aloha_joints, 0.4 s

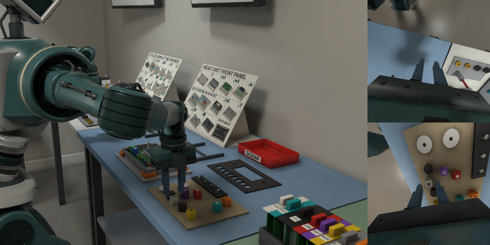R joints 82 96 -101 134 -103 76 -37, 272 -369 50, 0 0 -100, 97 -23 0, 32. L joints 84 74 -82 112 89 -92 27, 401 353 130, -1 0 -100, 19 98 0, 23. Torso joints 380. Base. Camera -311 -1129 507, 61 75 -27, 78 -63 0
[1.466, 1.294, -1.439, 1.956, 1.561, -1.614, 0.467, 0.21, 1.431, 1.675, -1.757, 2.345, -1.794, 1.333, -0.641, 0.29, 0.380, 0.000, 0.000, 0.000]

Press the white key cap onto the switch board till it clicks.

[1.466, 1.294, -1.439, 1.956, 1.561, -1.614, 0.467, 0.21, 1.386, 1.649, -1.793, 2.318, -1.848, 1.267, -0.633, 0.25, 0.380, 0.000, 0.000, 0.000]
